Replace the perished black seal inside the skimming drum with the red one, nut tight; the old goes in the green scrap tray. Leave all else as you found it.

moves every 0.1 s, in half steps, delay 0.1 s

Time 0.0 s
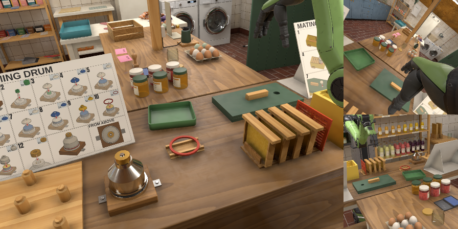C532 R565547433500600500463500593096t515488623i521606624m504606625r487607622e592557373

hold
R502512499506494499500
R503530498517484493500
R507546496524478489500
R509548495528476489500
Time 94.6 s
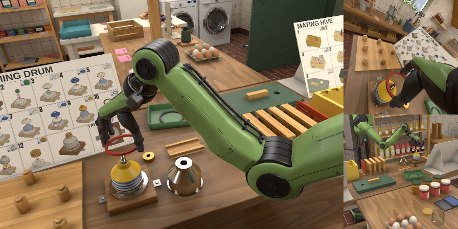C532 R461585363501600500408501539082t515500625i521595627m504600625r488596621e538578334

R498550497
R502538499501500502500t499501500m500499500
R502520499t499500500r500499500
R500508500t500499500i500504499
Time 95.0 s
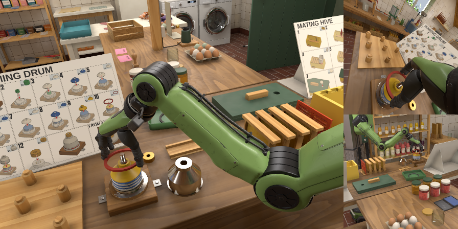C532 R461591363500600500408500539082t515500625i521595627m504599625r488596621e542581332

Ri500505498
R500500500m500501500
Ri500503499
Rt500502500
Rt500504501i500501499m500499500
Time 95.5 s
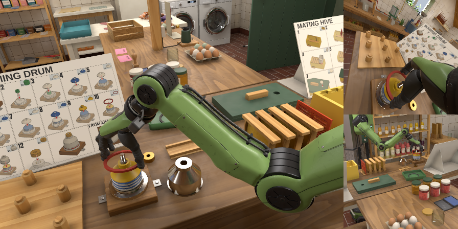C532 R461591363500600500408500539086t515498625i521597627m504600625r488595621e542581332

hold
R500502500
R500518500
R500536500
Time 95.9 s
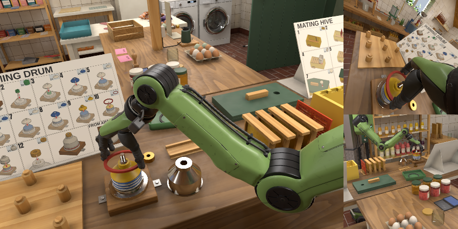C532 R461593363500600500408500539087t515497625i521597627m504599625r488595621e542582332

R500546500
R500548500t501506501
R500548500
R500546500
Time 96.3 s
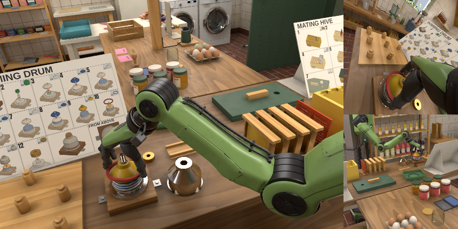C532 R461601363500600500408500539088t515496625i521598626m504599625r488595621e545585330

R500538500
R502528499
R502514499
hold
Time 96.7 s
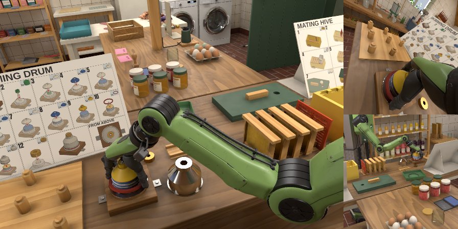C532 R461608363500600500408500539088t515496625i521599626m504599625r488595621e547586330

hold
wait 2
Rt500503500
Rt500499500i500501500m500499500
Rt500499500i500502500m500502500r500502500
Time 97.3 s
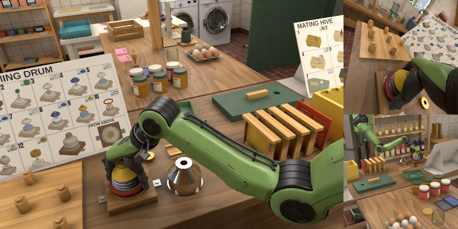C532 R461608363500600500408500539089t515495624i521599626m504600625r488595621e547586330

Rt500498500m500503500r500503500
R500500500t500497500m500505500r500505500
Rt500497500m500504500r500504500
hold
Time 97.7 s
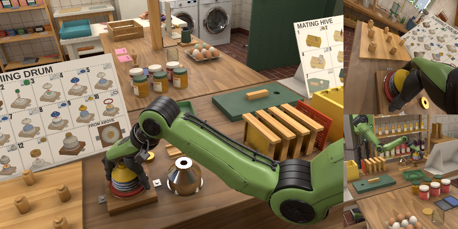C532 R461608363500600500408500539096t515491624i521599626m504604625r488600621e547586330

Rt500499500
Ri500502499
hold
hold
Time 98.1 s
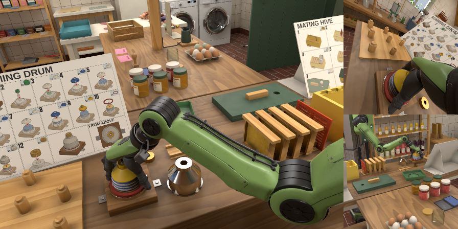C532 R461608363500600500408500539096t515490624i521599626m504605625r488601621e547586330

Ri500503499
hold
hold
Ri500504499
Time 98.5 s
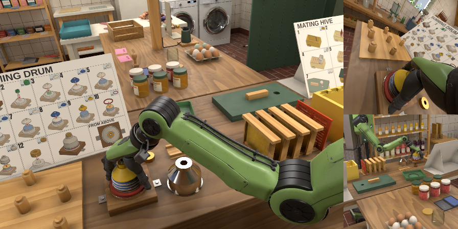C532 R461608363500600500408500539096t515490624i521599626m504605625r488601621e547586330

hold
Ri500502499
Rt500499500m500501500r500504500
Rt500498500i500502500r500506500
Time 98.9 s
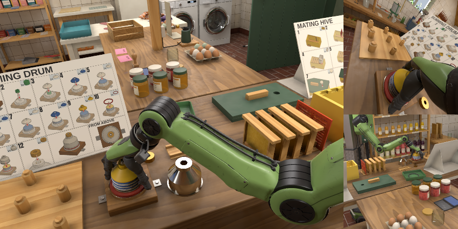C532 R461608363500600500408500539096t515490624i521602625m504605625r488601621e547586330

Ri500503499m500501500r500505500
hold
Ri500502499
hold
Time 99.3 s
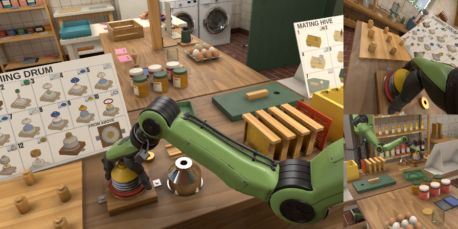C532 R461608363500600500408500539096t515488623i521601626m504606625r488607621e547586330

hold
hold
hold
hold
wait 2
